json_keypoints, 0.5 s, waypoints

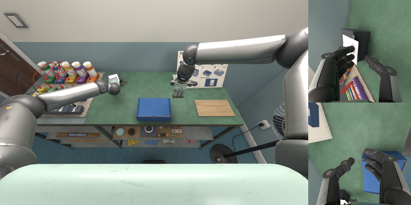R 590 -154 147, 20 0 -98, -98 1 -20, 25, tips 0 -22 145, 23 20 146, 0 20 146, -23 20 146. L 736 316 83, 76 31 -57, -53 -23 -82, 25, tips 0 22 145, 23 -21 146, 0 -21 147, -23 -21 147. Base. Head 0 54. Camera 129 1 680, 58 0 -82, 0 -100 0
{"right": {"points": [565.4, -153.7, 264.7, 611.6, -153.9, 151.8, 568.0, -153.6, 142.7], "thumb": [0.0, -22.0, 144.5], "index": [23.0, 19.9, 146.3], "middle": [0.0, 20.3, 146.3], "ring": [-23.0, 20.4, 146.3]}, "left": {"points": [644.4, 279.0, 151.6, 723.6, 310.6, 64.2, 747.4, 321.0, 101.2], "thumb": [0.0, 22.2, 144.5], "index": [23.0, -21.0, 146.2], "middle": [0.0, -20.8, 146.9], "ring": [-23.0, -21.4, 146.9]}, "base": [0.0, 0.0, 0.000], "head": [-0.001, 0.949]}

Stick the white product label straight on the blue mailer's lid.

{"right": {"points": [565.2, -153.6, 264.8, 611.4, -153.8, 151.8, 567.6, -153.5, 142.8], "thumb": [0.0, -22.1, 144.4], "index": [23.0, 19.4, 146.7], "middle": [0.0, 19.4, 146.4], "ring": [-23.0, 20.7, 146.3]}, "left": {"points": [668.9, 290.4, 147.0, 747.8, 322.5, 59.5, 771.5, 333.2, 96.5], "thumb": [0.0, 22.6, 144.6], "index": [23.0, -21.4, 146.3], "middle": [0.0, -20.5, 147.0], "ring": [-23.0, -20.4, 146.9]}, "base": [0.0, 0.1, 0.000]}
